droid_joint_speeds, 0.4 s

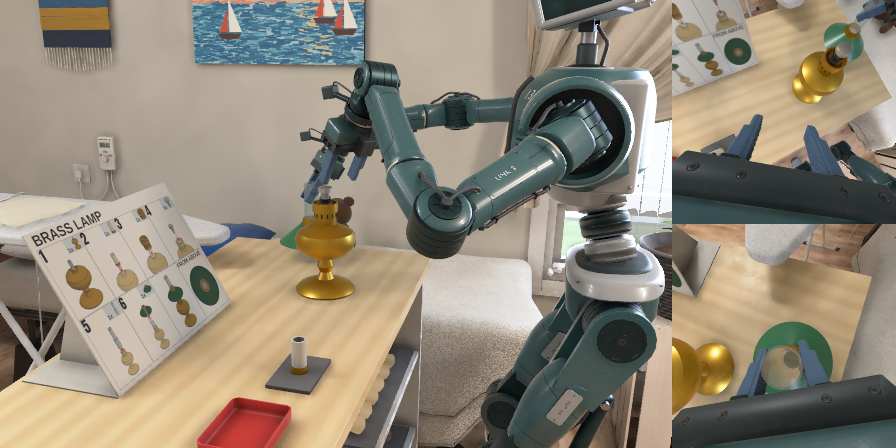R joints 82 36 -88 70 -97 53 3, 663 -194 171, 45 27 -85, 52 -86 0, 37. L joints 56 48 -29 120 -105 100 15, 461 202 317, 40 -31 -86, -61 -79 -1, 55. Torso joints 420. Base. Camera 117 1373 566, 28 -92 -27, -96 -29 0

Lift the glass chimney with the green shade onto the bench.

[-0.02, -0.01, 0.00, -0.01, -0.01, -0.02, 0.00, 0.71, 0.00, 0.00, 0.00, 0.00, 0.00, 0.00, 0.00, 0.50, 0.000, 0.000, 0.000, 0.000]
